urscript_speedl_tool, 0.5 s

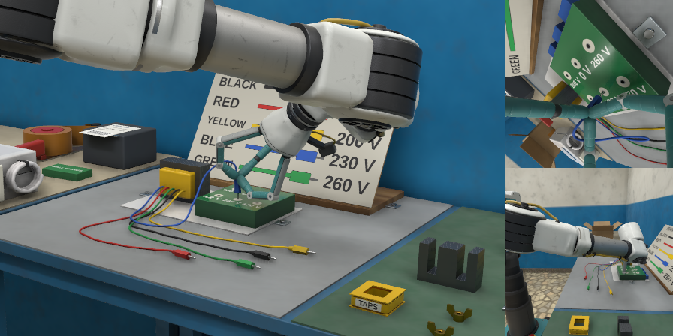R -30 375 1398, -55 69 48, -44 25 -86, 1, tips 0 -6 167, 5 3 166, -7 5 169. Camera 432, 0 24 97, 100 -2 0

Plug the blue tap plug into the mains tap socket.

speedl(in_tool([0.016, 0.006, -0.006, -0.19, 0.58, -0.05]), a=5)
rq_move(255)
set_thumb([0.000, 0.000, 0.000])
set_index([0.000, 0.000, 0.000])
set_middle([0.000, 0.000, 0.000])
